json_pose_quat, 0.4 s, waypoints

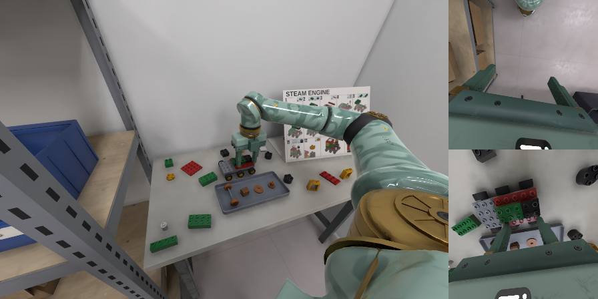R 469 -410 61, -1 0 -100, -38 -93 1, 55. L 225 463 152, 0 -1 -100, -86 50 0, 110. Base. Head -42 36. Camera 205 -59 429, 60 -54 -59, -67 -74 0
{"right": {"position": [0.469, -0.410, 0.061], "rotation": [0.002, 0.981, -0.193, -0.004], "gripper": 0.055}, "left": {"position": [0.225, 0.463, 0.152], "rotation": [0.004, 0.498, -0.867, 0.002], "gripper": 0.110}, "base": [0.000, 0.000, 0.000], "head": [-0.733, 0.627]}

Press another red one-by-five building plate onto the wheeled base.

{"right": {"position": [0.469, -0.410, 0.060], "rotation": [0.002, 0.981, -0.194, -0.004], "gripper": 0.038}, "left": {"position": [0.226, 0.463, 0.153], "rotation": [0.002, 0.494, -0.869, 0.002]}, "base": [0.000, 0.000, 0.001], "head": [-0.733, 0.626]}
